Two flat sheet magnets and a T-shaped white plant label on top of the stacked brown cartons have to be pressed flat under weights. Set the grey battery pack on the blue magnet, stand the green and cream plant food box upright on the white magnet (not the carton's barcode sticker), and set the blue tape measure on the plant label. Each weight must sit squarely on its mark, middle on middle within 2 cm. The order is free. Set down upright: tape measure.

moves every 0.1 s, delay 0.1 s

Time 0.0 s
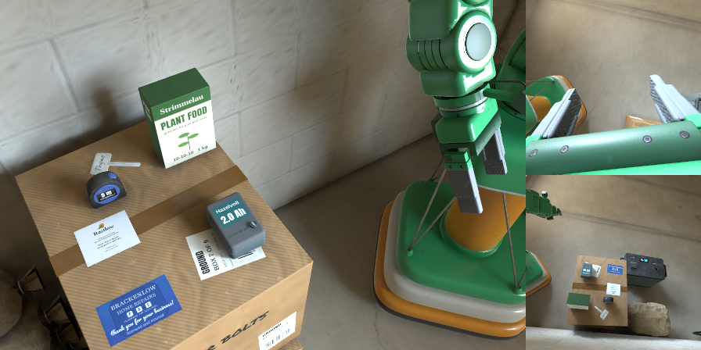C552 R584645356538581456438487422094e582550435

hold
R493500504
R483501512500501500500
R472501519500505499500
R464502525500509499500
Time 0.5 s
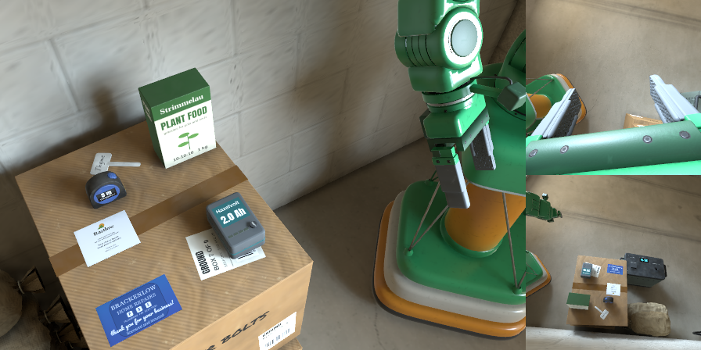C552 R576645360537581454436487424094e579551439

R462502526499513498500
R463502525499516498500
R464501524500518498500
R466501523499519498500
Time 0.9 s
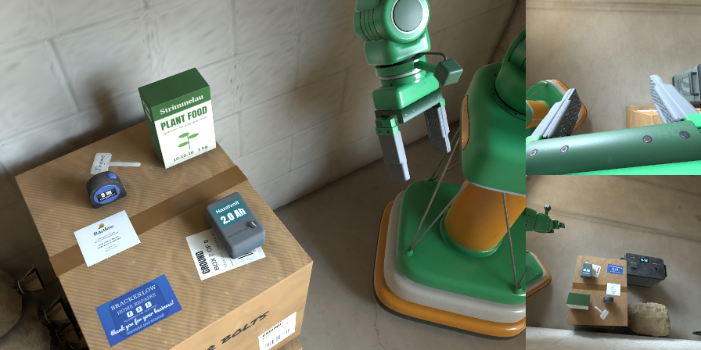C552 R560646371528579446420488441094e575552451

R467501522499519498500
R467501521499518498500
R467500522499519498500e499505524
R467500522498519498500e500505524
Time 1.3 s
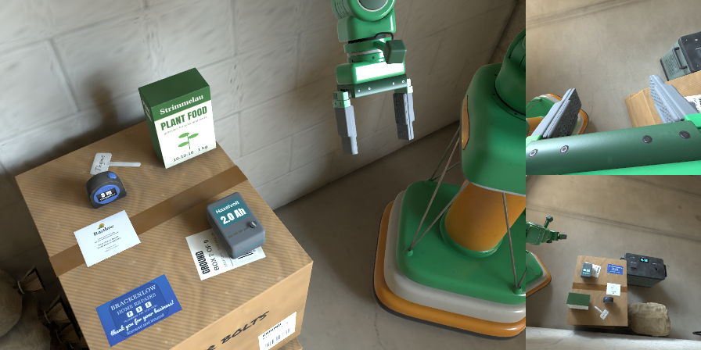C552 R545646381514577438406491467094e574554462

R466500522498519499500e500503520
R466500522498519499500
R467500522498518499500
R466500523498519499500
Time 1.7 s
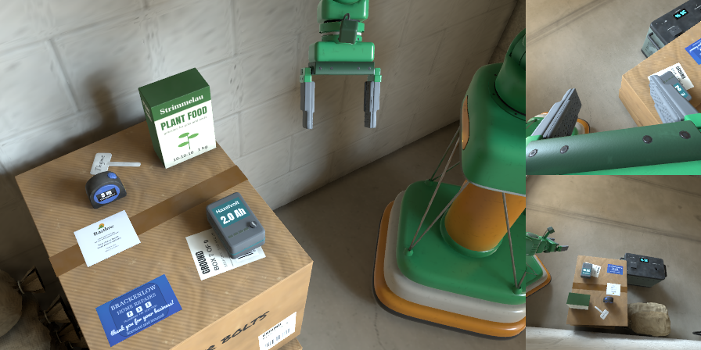C552 R530646391498575433400493495094e574556470

R466500523497519499500
R467499523497519499500
R467499523498519500500
R467499523498519500500
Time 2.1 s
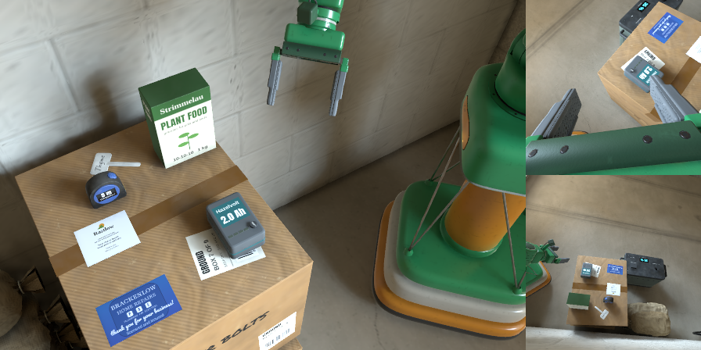C552 R515646401480572434403495524094e574557476

R467499523497519500500
R466499524497519501500
R467499523498518501500
R466499524498519501500
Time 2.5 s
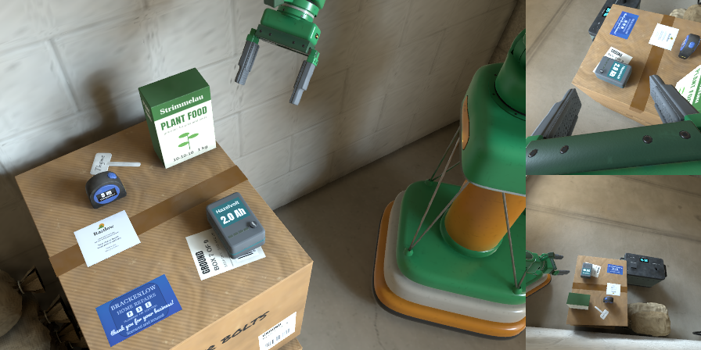C552 R500647411462570439414497550094e573559479

R466499524497519501500
R466500524497519501500
R465501525498519501500
R463503526498519502500
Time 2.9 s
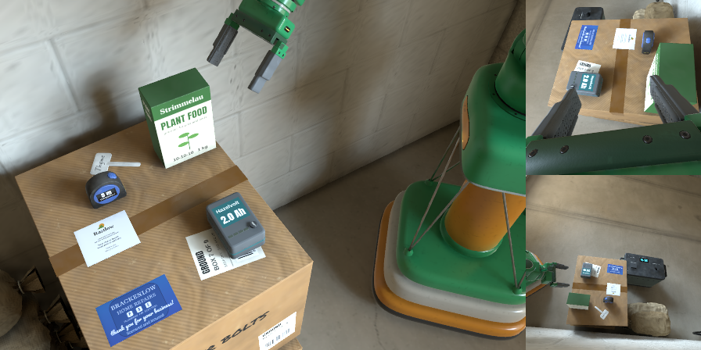C552 R484647422445567450432499573094e570560480

R461507525498517502500
R461511522499513501500
R467513516500508501500
R475515509500505501500
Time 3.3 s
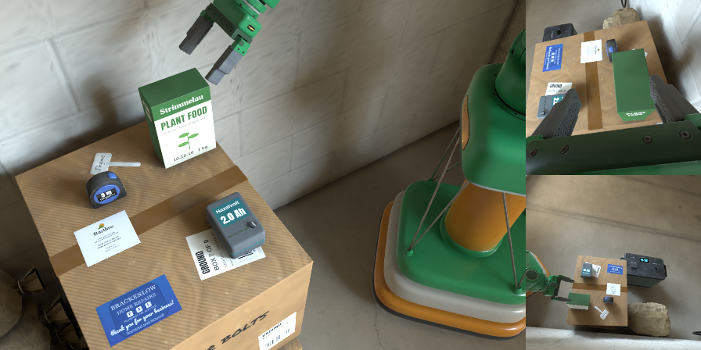C552 R468652432436565460447500585094e561566479

R485511503
R495505499
hold
hold
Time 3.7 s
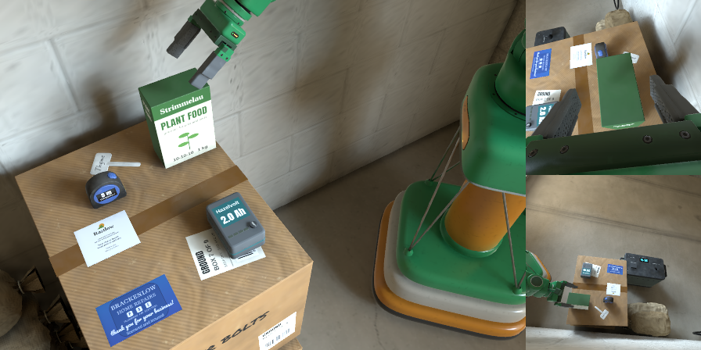C552 R464655433435565461449500586094e558569478

hold
hold
R500499500
R500499499
hold
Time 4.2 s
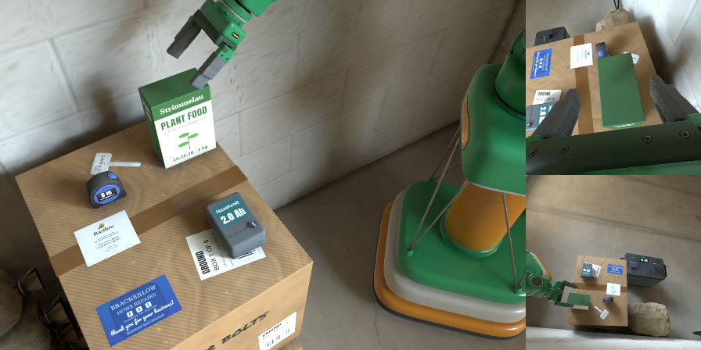C552 R464655433434565461449500586094e558569478

hold
R499501500
R495510501
R491519501
